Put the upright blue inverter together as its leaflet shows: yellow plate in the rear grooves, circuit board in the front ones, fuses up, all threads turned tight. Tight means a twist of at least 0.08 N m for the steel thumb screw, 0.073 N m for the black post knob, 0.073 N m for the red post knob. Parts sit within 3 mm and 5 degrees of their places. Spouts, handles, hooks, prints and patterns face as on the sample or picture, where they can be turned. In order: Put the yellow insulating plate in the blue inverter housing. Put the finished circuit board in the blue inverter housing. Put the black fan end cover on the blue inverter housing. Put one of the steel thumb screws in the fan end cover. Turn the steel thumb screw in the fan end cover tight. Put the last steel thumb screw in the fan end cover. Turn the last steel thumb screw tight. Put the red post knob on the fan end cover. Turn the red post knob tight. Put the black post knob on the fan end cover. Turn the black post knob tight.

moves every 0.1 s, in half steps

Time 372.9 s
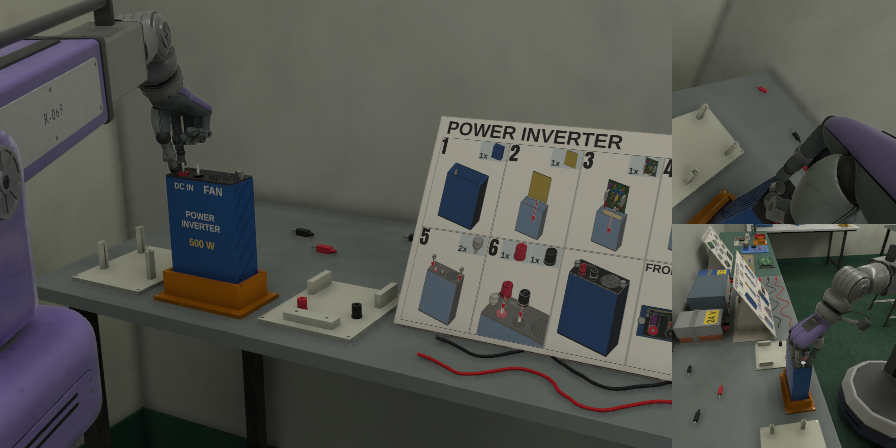C517 R437577598501600500527500596000t516534621i516565623m506534580r492530574l483531565e431529545

Rt488504500i510497500
Rt489506500i509495500
Rt494507499i504494499
Rt500509498i498491498
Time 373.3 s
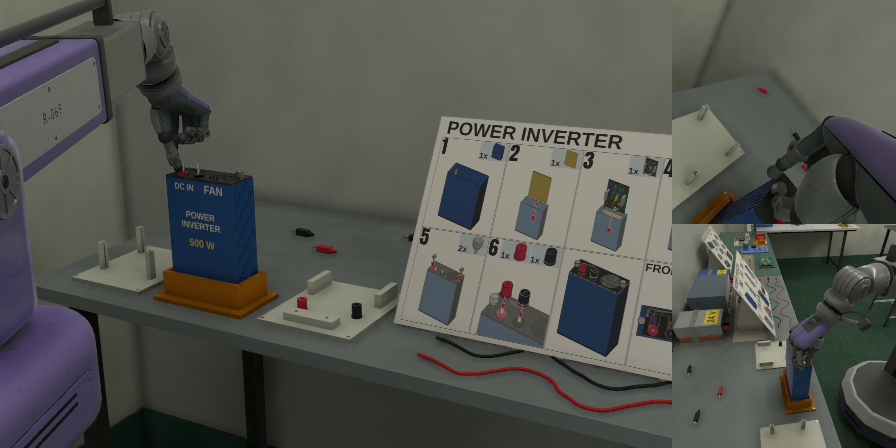C517 R437577598501600500527500596000t508538622i527560622m506535581r492530574l483531565e430529545

Rt505513497i495488497
Rt508511497i495491497
Ri497494498
Rt507510496i497494498
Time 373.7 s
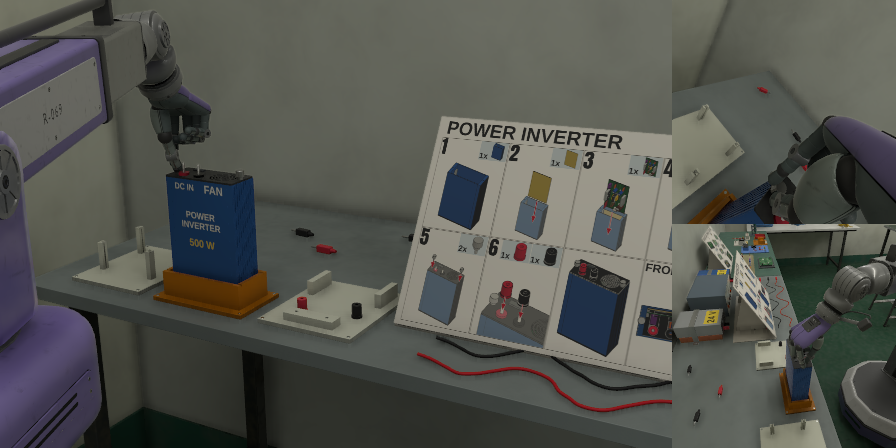C517 R437577598501600500527500596000t511539623i523556621m506535580r492530574l483531565e430529545

Rt507511496
Rt507511495i497493497
Rt507512494i497492497
Rt505512494i497492497
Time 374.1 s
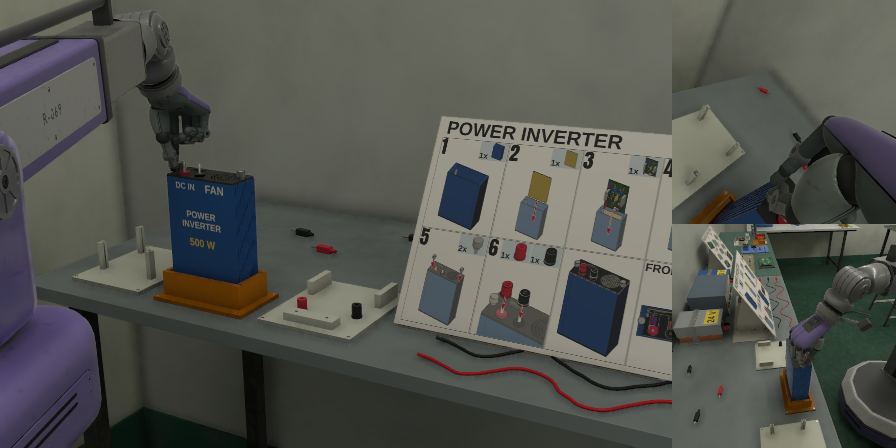C517 R436577598501600500526500596000t516541621i520556621m506535580r492530574l483531565e430529545

hold
Rt502509496i499493498
Rt498495501i498507502
Rt498493501i498509501
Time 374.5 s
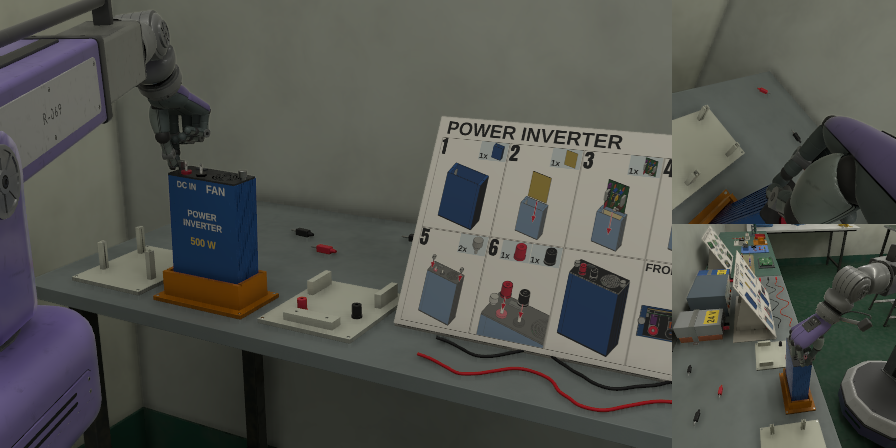C517 R437577598501600500527500596000t518542620i517555621m506534580r492530574l483531565e430529545

Rt498491501i498511501
Rt497494500i500506500
Rt493498500i505502500
Rt489502500i509498500
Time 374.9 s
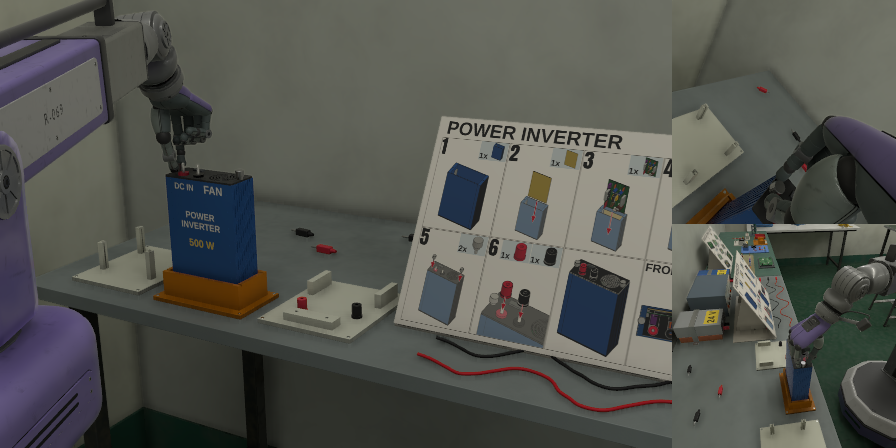C517 R437577598501600500527500596001t514534621i518565622m506534581r492530574l483531565e431529545

Rt489506500i510495500
Rt492507499i506494499
Rt497509499i500492499
Rt504511497i496489497
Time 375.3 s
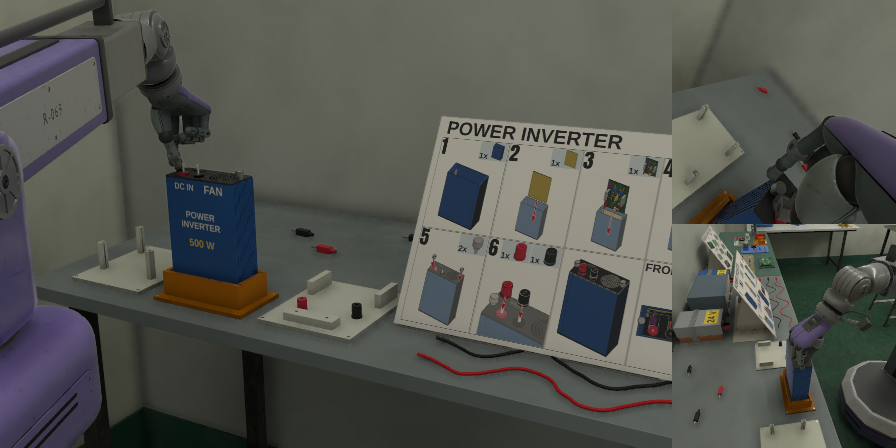C517 R437577598501600500527500596000t507539622i526559622m506535581r492530574l483531565e430529545

Rt508514496i495488496
Rt509510498i497493498
Rt508510497i497494498
Rt508511496
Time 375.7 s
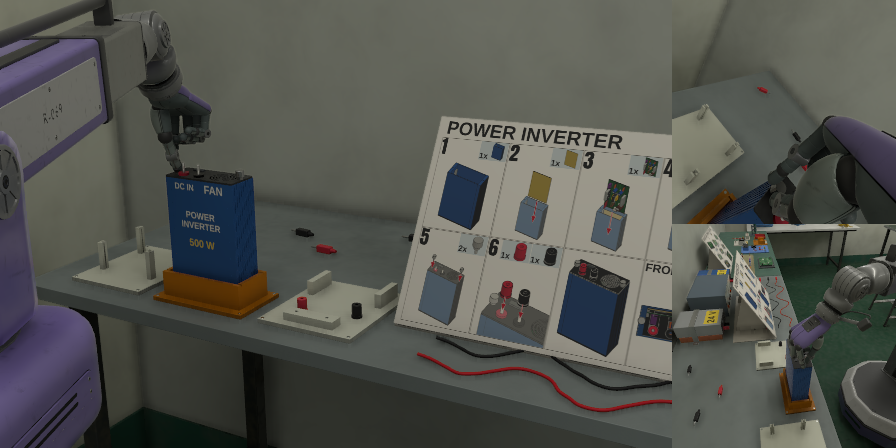C517 R437577598501600500527500596000t511539623i523556621m506535581r492530574l483531565e430529545

Ri497493497
Rt507512494i496492497
hold
Rt507513494i497491497
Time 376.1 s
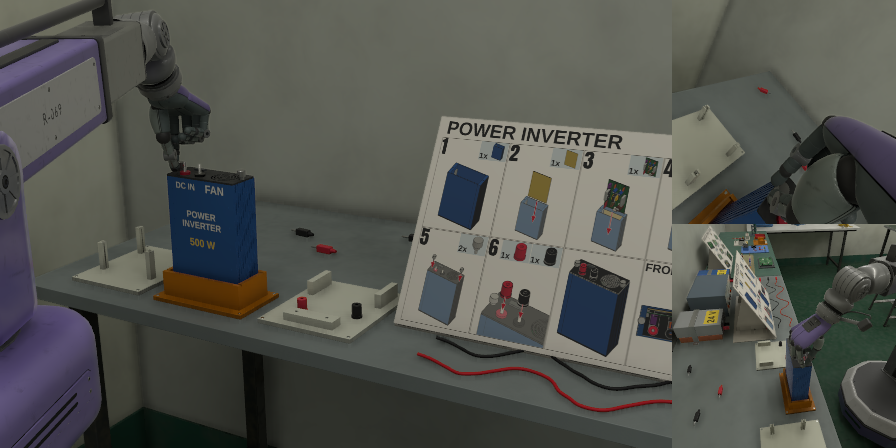C517 R436577598501600500526500596000t516540621i519556621m506535580r492530574l483531565e430529545

Rt504512494
hold
Rt498495501i498508502
Rt498491501i498511501
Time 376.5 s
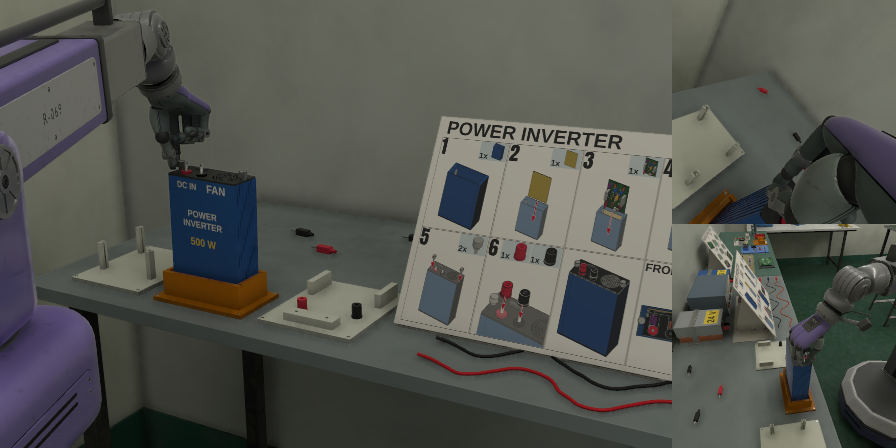C517 R437577598501600500527500596000t518542620i517555621m506534580r492530574l483531565e430529545

Rt498491501i499511501
Rt495495501i503505500
Rt491500500i508500499
Rt488504500i510496499
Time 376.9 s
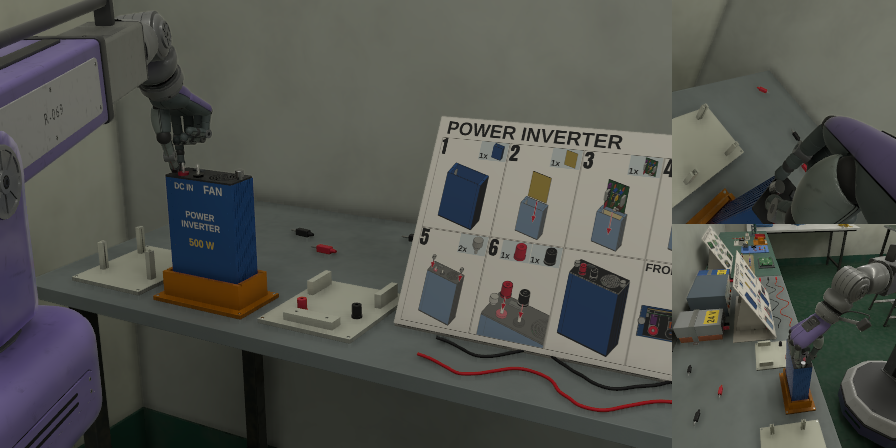C517 R437577598501600500527500596000t513534621i520565622m506534581r492530574l483531565e431529545

Rt490506500i509495500
Rt495508499i503493500
Rt501511498i497490498
Rt505514496i494487496
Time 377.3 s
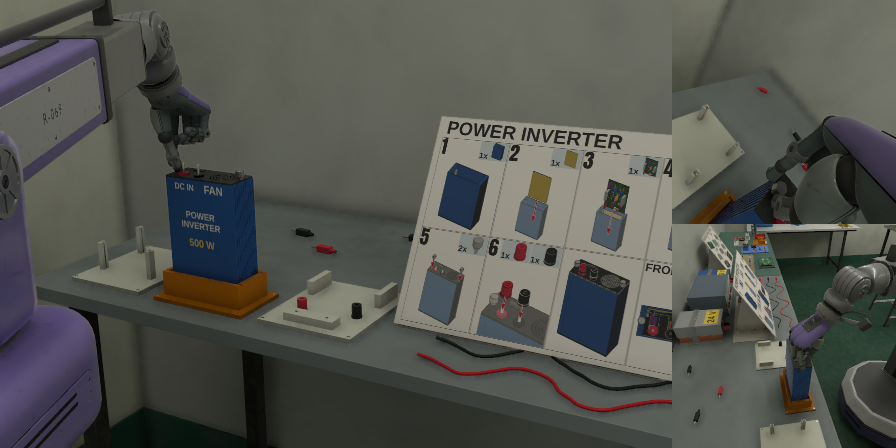C517 R437577598501600500527500596000t509539622i526557622m506535581r492530574l483531565e430529545

Rt507511497i495492497
Rt507510497i497495498
hold
Rt506511495i497494498
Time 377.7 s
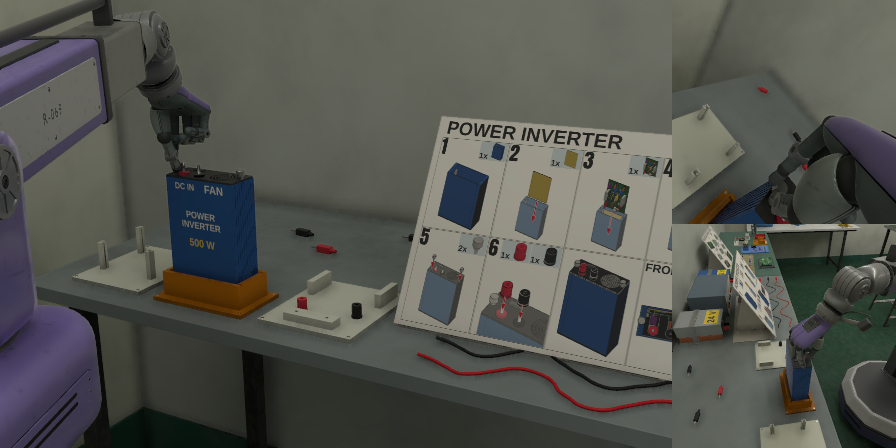C517 R437577598501600500527500596000t512539623i523555621m506535581r492530574l483531565e430529545

Rt506512495i497493498
Rt506512494i497493497
hold
Rt503510495i498493498
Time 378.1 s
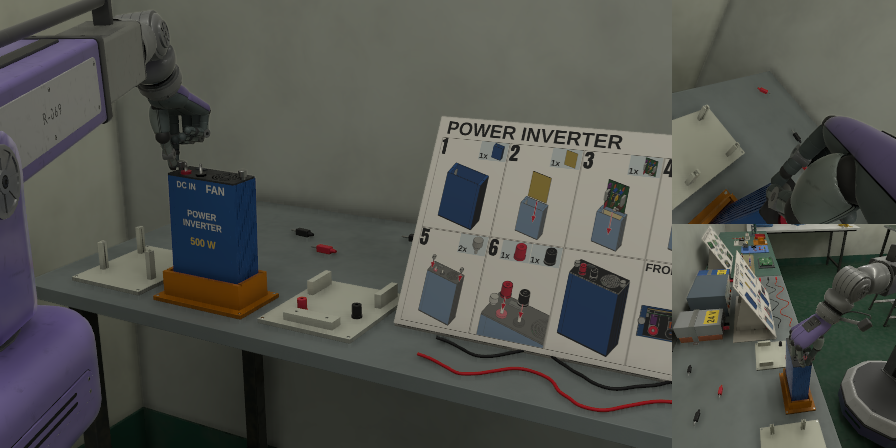C517 R437577598501600500527500596000t518543620i519555621m506534580r492530574l483531565e430529545

hold
Rt498495501i497507502
Rt498492501i498510502
Rt498492501i498512502
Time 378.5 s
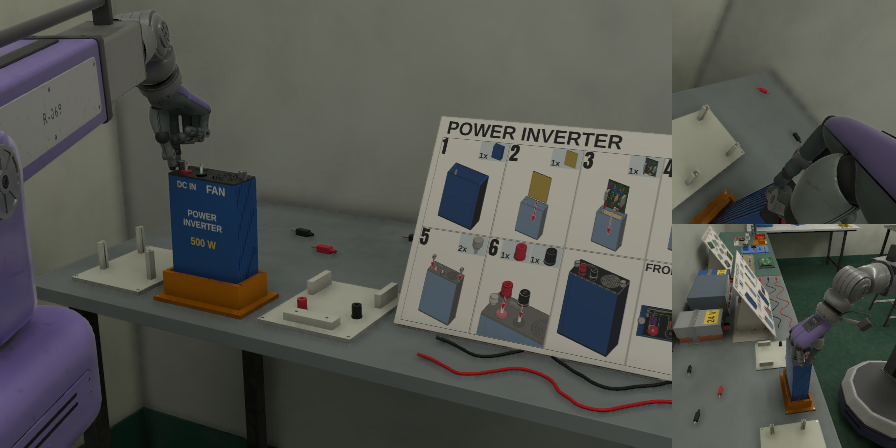C517 R437577598501600500527500596000t518539621i516560622m506534581r492530574l483531565e430529545

Rt496494500i501506500
Rt492499500i506501500
Rt489503500i510497500
Rt489506500i510495500
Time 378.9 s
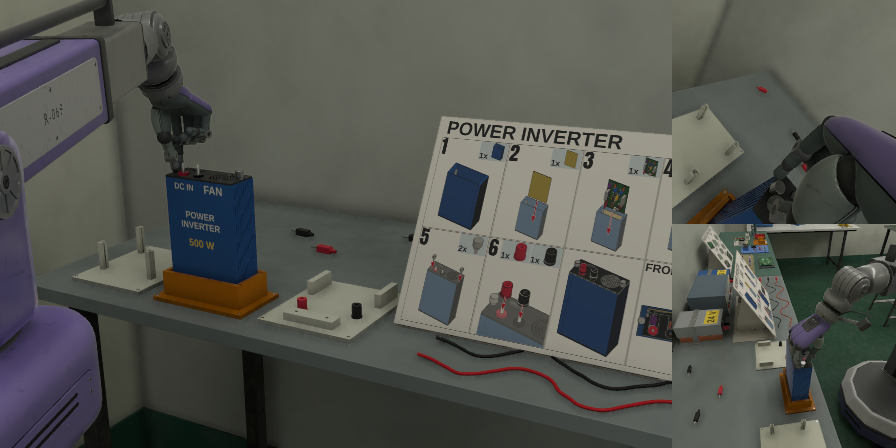C517 R437577598501600500527500596000t511535622i522564623m506534581r492530574l483531565e430529545

Rt493507499i505494499
Rt498509498i499492498
Rt504513497i495488497
Rt506514496i495488497
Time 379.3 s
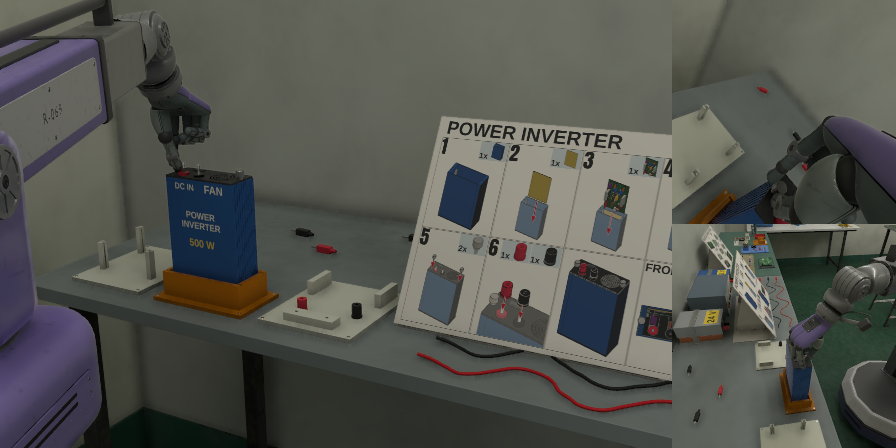C517 R437577598501600500527500596000t510539622i525555621m506535581r492530574l483531565e430529545

Rt507510497i497494498
hold
Rt507511496i498495498
Rt507512495i497494498
Rt507512494i496493497
